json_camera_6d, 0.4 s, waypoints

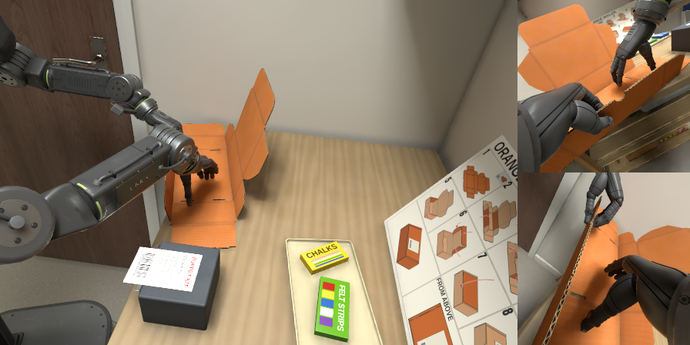R -146 37 862, 7 81 59, 19 -59 79, 81, tips 13 -11 103, 17 89 104, 4 89 105, -11 90 102, -24 88 85. L -226 -48 950, 10 95 28, -99 6 15, 0, tips 14 -34 104, 16 -44 105, 4 -42 105, -10 -40 101, -22 -40 91. Base. Camera 1442, 7 -79 -60
{"right": {"position": [-0.146, 0.037, 0.862], "rotation": [-0.980, -0.054, 0.191, 0.186, -0.589, 0.787], "gripper": 0.081, "thumb": [0.013, -0.011, 0.103], "index": [0.017, 0.089, 0.104], "middle": [0.004, 0.089, 0.105], "ring": [-0.011, 0.090, 0.102], "little": [-0.024, 0.088, 0.085]}, "left": {"position": [-0.226, -0.048, 0.950], "rotation": [-0.125, 0.291, -0.948, -0.987, 0.057, 0.148], "gripper": 0.000, "thumb": [0.014, -0.034, 0.104], "index": [0.016, -0.044, 0.105], "middle": [0.004, -0.042, 0.105], "ring": [-0.010, -0.040, 0.101], "little": [-0.022, -0.040, 0.091]}, "base": [0.000, 0.000, 0.000]}

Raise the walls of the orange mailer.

{"right": {"position": [-0.147, 0.046, 0.867], "rotation": [-0.983, -0.045, 0.179, 0.171, -0.591, 0.788], "gripper": 0.080, "thumb": [0.013, -0.011, 0.103], "index": [0.017, 0.089, 0.104], "middle": [0.004, 0.089, 0.105], "ring": [-0.011, 0.090, 0.102], "little": [-0.024, 0.088, 0.085]}, "left": {"position": [-0.219, -0.058, 0.965], "rotation": [-0.194, 0.278, -0.941, -0.978, 0.014, 0.206], "gripper": 0.000, "thumb": [0.016, -0.059, 0.091], "index": [0.016, -0.031, 0.098], "middle": [0.004, -0.033, 0.100], "ring": [-0.010, -0.039, 0.101], "little": [-0.023, -0.040, 0.091]}, "base": [0.000, 0.000, 0.000]}
